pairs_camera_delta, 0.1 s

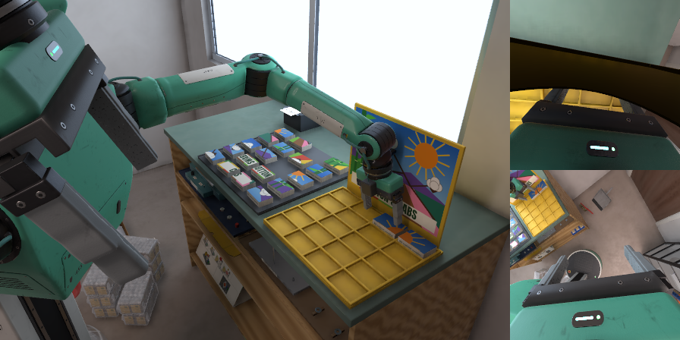R -87 20 273, 41 70 58, 16 57 -81, 110. L 329 108 987, 24 84 49, 50 32 -80, 90. Base. Camera 673, -5 -86 -51

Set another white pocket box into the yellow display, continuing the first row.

R: position x=-1 y=+0 z=+0 | L: position x=-28 y=-24 z=+29 rotation rx=+0.6 ry=-0.3 rz=+0.4 | base forward=+0 left=+0 turn_left=+0.0
